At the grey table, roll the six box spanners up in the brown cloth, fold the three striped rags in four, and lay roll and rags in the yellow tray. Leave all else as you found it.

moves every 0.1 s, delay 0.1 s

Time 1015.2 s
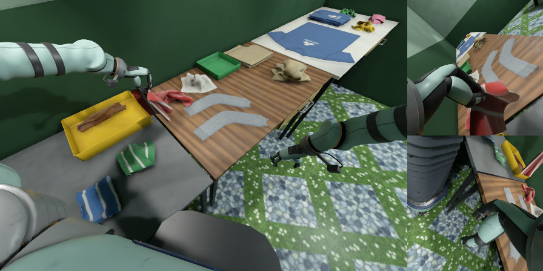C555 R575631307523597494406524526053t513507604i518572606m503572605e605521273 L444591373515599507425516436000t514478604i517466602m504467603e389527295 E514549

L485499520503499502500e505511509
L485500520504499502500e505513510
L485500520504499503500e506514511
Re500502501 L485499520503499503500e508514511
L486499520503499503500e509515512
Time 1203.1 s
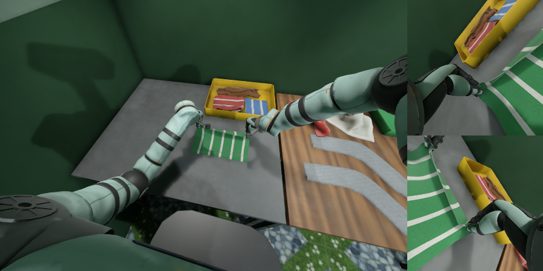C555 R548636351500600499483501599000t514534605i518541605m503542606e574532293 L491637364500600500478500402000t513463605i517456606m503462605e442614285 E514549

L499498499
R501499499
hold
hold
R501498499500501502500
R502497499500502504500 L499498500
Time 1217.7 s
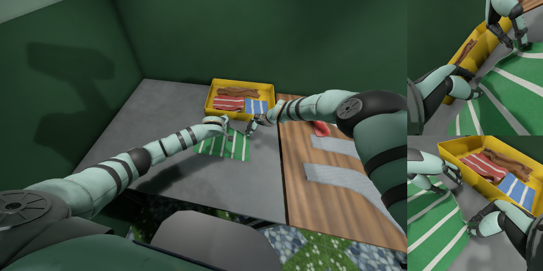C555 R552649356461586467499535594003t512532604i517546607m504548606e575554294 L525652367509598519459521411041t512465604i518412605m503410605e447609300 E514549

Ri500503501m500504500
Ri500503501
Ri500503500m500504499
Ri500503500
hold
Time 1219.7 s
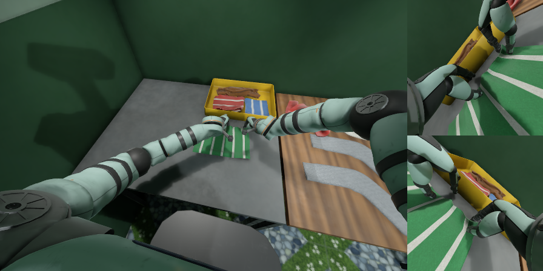C555 R551651363482598512507489599007t512532604i517548607m504555605e580554293 L525652367509598519459521411041t512465604i518412605m503410605e447609300 E514549

hold
hold
Rm500505500
hold
Rm500506501
Rm500506501
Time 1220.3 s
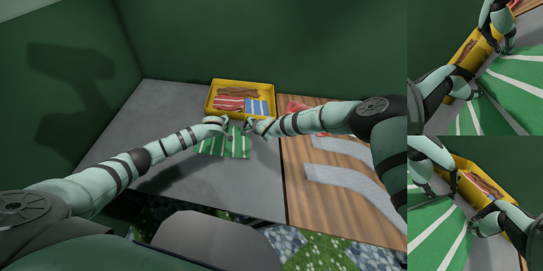C555 R551651363484598514508487599009t512532604i517548607m504558605e581555293 L525652367509598519459521411041t512465604i518412605m503410605e447609300 E514549

Rm500506501
Rm500506500
Rm500505500
Rm500505500
Rm500506500
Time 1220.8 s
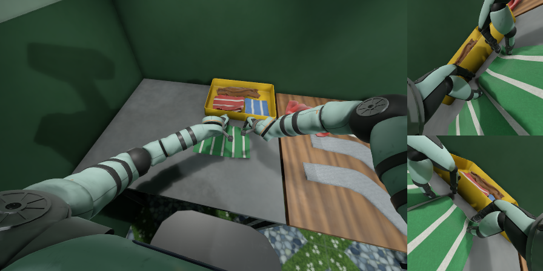C555 R551651363484598514508487599013t512532604i517548607m504567606e581555293 L525652367509598519459521411041t512465604i518412605m503410605e447609300 E514549

Rm500506500
Rm500505500
Rm500505499
hold
R500497499501499500500 L499496499
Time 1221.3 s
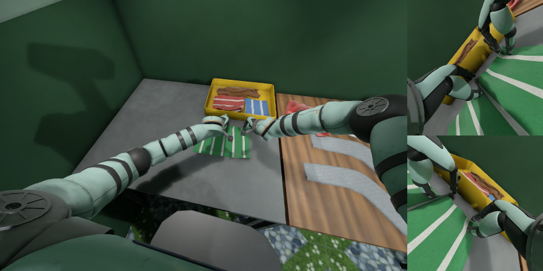C555 R551651363484598514508487599017t512532604i517549607m504574606e581555293 L525652367509598519459521411041t512465604i518412605m503410605e447609300 E514549

R500494499501499499500e504501499 L499494499
R500491498501499499500e504497499 L499491498
R499488497501498498500e504494499 L497488497500501500500
R497487495501496497500e505493499 L494487495500503500500
R495488492502494496500e506494498 L491488492500504500500
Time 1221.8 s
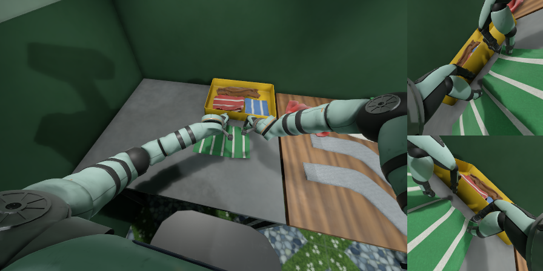C555 R551648363485598515505486599018t512532604i517549607m504577605e584553292 L524648367509598519459521411041t512465604i518412605m503410605e446608300 E514549

R493490488503493495500e508496497 L487491489500506500500
R491492485503491495500 L484492486500508500500
R490494483502490495500 L482494483500509500500
R490494482502490495500 L482494483500509500500
R490497482502489496500 L484497482499510500500
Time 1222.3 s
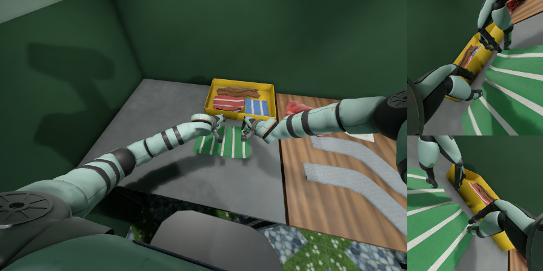C555 R547644357492598518489482598019t512532604i517549607m504577605e588550291 L517644361511598518448521418042t512465604i518412605m503410605e433608299 E514549

R490499483502489497500 L486499482499510500500
R491502484501490498500 L488502483500509500500e478493499
R492504484500490499500 L490504484500509500500
R493505486500490500500 L492505485499508500500
R494505487500491500500 L494505486500507500500
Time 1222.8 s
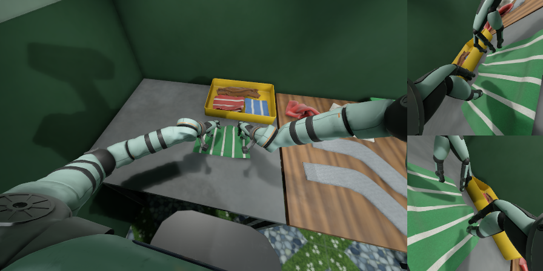C555 R539639347494598519468480593019t512532604i517549607m504577605e589545289 L507640351514598516434521428042t512465604i518412605m503410605e417600297 E514549

R496503490500494501500e502504499 L495503489500505500500
R497501494500496501500e500502500 L497501493500503500500
R498500497i500503500e500502500 L499500496500502500500
Re500502500
hold
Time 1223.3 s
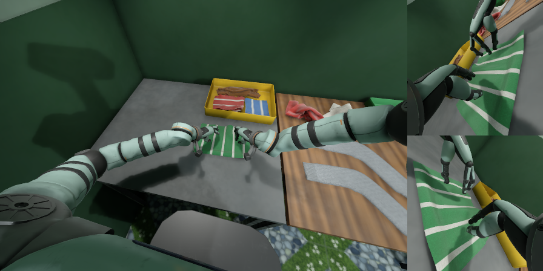C555 R536641343491598518459480589019t512532604i517549607m504577605e590547288 L504642346516598514428521434042t512465604i518412605m503410605e413599295 E514549

hold
R500500499 L500499499
R500501499 L500501499
R500503499 L500503499
R500505499 L500505499
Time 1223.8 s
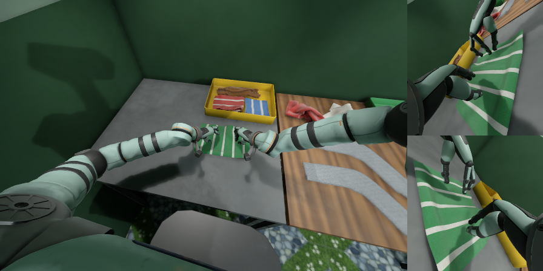C555 R536642343491598518459480589018t512532604i517549607m504577605e590548288 L504642346516598514428521434042t512465604i518412605m503410605e413599295 E514549

R500506499 L500506499
R501506498 L500506499
R500505497 L500504498
R500503497 L500502497
R500501495 L499501497
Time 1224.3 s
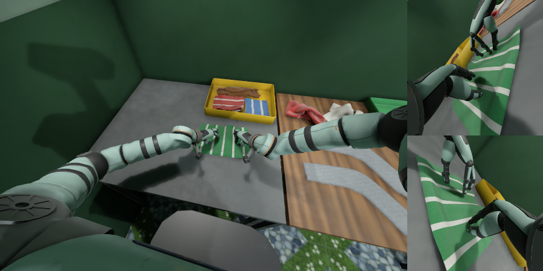C555 R536646343491598518459480589018t512532604i517549607m504577605e590551288 L504646345516598514428521434042t512465604i518412605m503410605e413600294 E514549

R499499494 L499500496
R499499493 L499499495
R500499493 L499499495t500501500
R500499494 L499499495
R499499494 L499499495
